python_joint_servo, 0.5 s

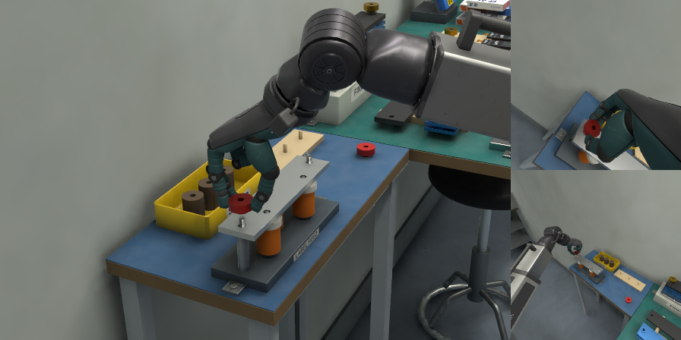R joints -41 106 106 -15 -72 24, 580 414 122, 0 0 -100, 96 29 0, 23, tips 14 29 121, 24 68 123, 6 66 122, -8 29 64, -17 31 56. Torso joints 465. Base. Camera -23 962 575, 65 -61 -45, -70 -71 -4
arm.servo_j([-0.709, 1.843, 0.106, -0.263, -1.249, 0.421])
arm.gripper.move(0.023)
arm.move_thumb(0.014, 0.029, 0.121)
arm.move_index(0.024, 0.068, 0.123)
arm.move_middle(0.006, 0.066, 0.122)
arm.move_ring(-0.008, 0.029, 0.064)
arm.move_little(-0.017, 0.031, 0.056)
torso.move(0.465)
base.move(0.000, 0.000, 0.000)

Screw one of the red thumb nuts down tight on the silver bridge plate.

arm.servo_j([-0.708, 1.836, 0.103, -0.260, -1.241, 0.422])
arm.gripper.move(0.008)
arm.move_thumb(0.016, 0.041, 0.118)
arm.move_index(0.023, 0.059, 0.121)
arm.move_middle(0.006, 0.061, 0.120)
arm.move_ring(-0.008, 0.028, 0.063)
arm.move_little(-0.016, 0.031, 0.057)
